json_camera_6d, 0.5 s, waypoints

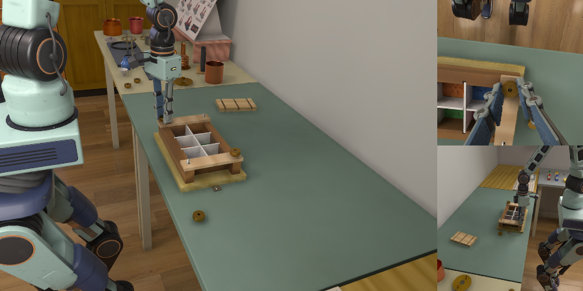R -163 -93 1054, -6 85 52, -70 -41 59, 24. Base. Camera 564, 6 -86 -51
{"arm": {"position": [-0.163, -0.093, 1.054], "rotation": [-0.714, 0.323, -0.621, -0.697, -0.407, 0.590], "gripper": 0.024}, "base": [0.000, 0.000, 0.000]}

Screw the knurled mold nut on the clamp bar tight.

{"arm": {"position": [-0.161, -0.093, 1.054], "rotation": [-0.731, 0.309, -0.609, -0.680, -0.416, 0.604], "gripper": 0.036}, "base": [0.000, 0.000, 0.000]}
